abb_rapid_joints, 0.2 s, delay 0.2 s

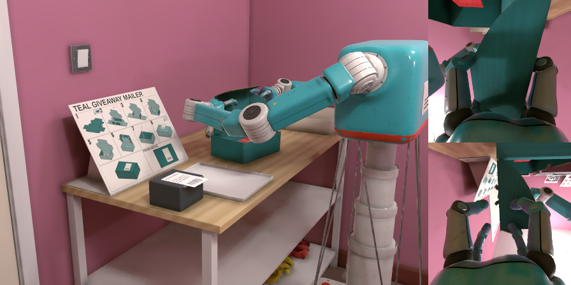R joints 43 40 -39 85 127 -45 -117, 532 -75 173, 17 97 -17, -67 24 70, 52, tips 0 -33 123, 32 0 122, 0 32 122, -32 0 122. L joints 49 36 -33 62 132 -75 -129, 547 130 174, -6 -98 -18, 71 8 -70, 70, tips 0 42 123, 40 0 123, 0 -42 123, -41 0 123. Torso joints 442. Base. Camera -304 1642 535, 50 -82 -27, -86 -52 0
T_ROB_R: MoveAbsJ [43.0,40.1,-39.5,85.3,126.7,-44.6,-117.0], vmax, fine, tool0;
T_ROB_R: g_MoveTo 52.1;
T_ROB_R: Set_thumb [0.0,-33.2,122.6];
T_ROB_R: Set_index [32.5,0.0,122.2];
T_ROB_R: Set_middle [0.0,32.3,122.2];
T_ROB_R: Set_ring [-32.0,0.0,122.3];
T_ROB_L: MoveAbsJ [49.4,36.4,-33.4,62.0,131.7,-74.6,-129.5], vmax, fine, tool0;
T_ROB_L: g_MoveTo 70.2;
T_ROB_L: Set_thumb [0.0,41.7,123.0];
T_ROB_L: Set_index [40.2,0.0,123.0];
T_ROB_L: Set_middle [0.0,-41.9,122.9];
T_ROB_L: Set_ring [-41.5,0.0,123.3];
Set_torso [442.1];
Set_base [0.0,0.0,0.0];

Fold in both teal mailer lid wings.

T_ROB_R: MoveAbsJ [44.7,38.8,-42.5,85.8,126.1,-41.1,-116.0], vmax, fine, tool0;
T_ROB_R: g_MoveTo 55.6;
T_ROB_R: Set_thumb [0.0,-34.4,123.6];
T_ROB_R: Set_index [34.9,0.0,123.3];
T_ROB_R: Set_middle [0.0,34.6,123.3];
T_ROB_R: Set_ring [-34.4,0.0,123.4];
T_ROB_L: MoveAbsJ [49.4,36.5,-33.5,62.2,131.6,-74.6,-129.4], vmax, fine, tool0;
T_ROB_L: g_MoveTo 70.1;
T_ROB_L: Set_thumb [0.0,40.9,123.5];
T_ROB_L: Set_index [34.3,0.0,122.1];
T_ROB_L: Set_middle [0.0,-42.3,123.0];
T_ROB_L: Set_ring [-39.4,0.0,123.4];
